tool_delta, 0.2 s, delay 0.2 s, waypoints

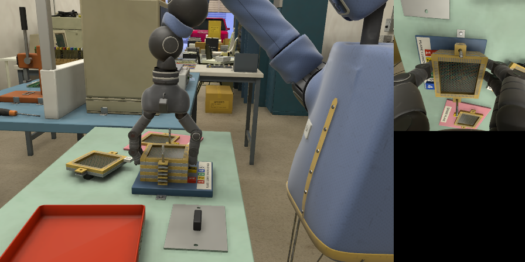R -68 303 791, 0 100 0, -100 0 4, 107, tips 0 -66 177, 15 63 178, -15 63 178. Base. Camera 379, 1 29 96, 100 -3 0

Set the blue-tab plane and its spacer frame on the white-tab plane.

R500500486500500501484t500535497i500471498m500472498 B500501501
